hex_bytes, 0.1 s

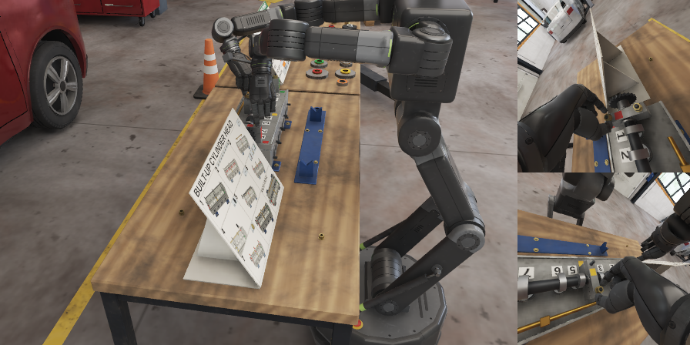R -46 669 1512, 0 100 0, 65 0 -76, 8, tips 15 30 124, 15 63 125, 6 43 74, -10 40 66, -22 40 59. L -14 669 1310, 0 100 0, -1 0 100, 8, tips 15 -30 124, 15 -63 125, 7 -44 74, -10 -40 66, -22 -40 59. Base. Camera 860, -1 55 84, 100 1 0

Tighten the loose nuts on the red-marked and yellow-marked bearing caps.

800800800800800800EB5800800800800800800800800800800800800800800800805803802800800800EA7800800800800800800800800800800800800800800800800800800
